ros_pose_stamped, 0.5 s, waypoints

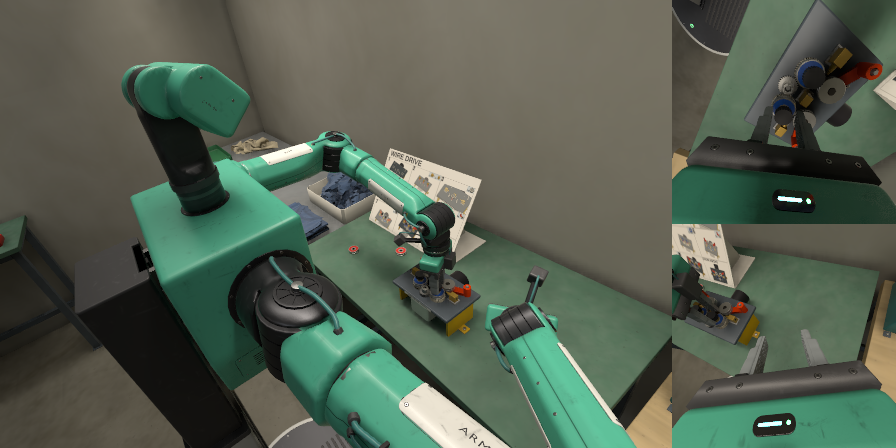R 490 -302 218, 63 39 -67, 52 -85 -1, 50. L 503 -67 133, 0 -1 -100, 91 42 -1, 33. Base. Camera -4 -575 851, 37 74 -56, 82 -54 -18
right_pose: {position: {x: 0.4899, y: -0.3019, z: 0.2185}, orientation: {x: -0.881, y: -0.247, z: -0.387, w: 0.114}}
right_gripper: {position: 0.0498}
left_pose: {position: {x: 0.5029, y: -0.0671, z: 0.1325}, orientation: {x: 0.540, y: 0.841, z: -0.005, w: 0.001}}
left_gripper: {position: 0.0328}
base: {forward: 0.0000, left: 0.0000, turn_left: 0.000}

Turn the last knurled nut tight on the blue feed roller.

right_pose: {position: {x: 0.4898, y: -0.3024, z: 0.2189}, orientation: {x: -0.881, y: -0.247, z: -0.387, w: 0.113}}
left_pose: {position: {x: 0.5015, y: -0.0671, z: 0.1321}, orientation: {x: 0.190, y: 0.982, z: -0.004, w: 0.000}}
left_gripper: {position: 0.0323}
base: {forward: -0.0001, left: -0.0007, turn_left: 0.000}
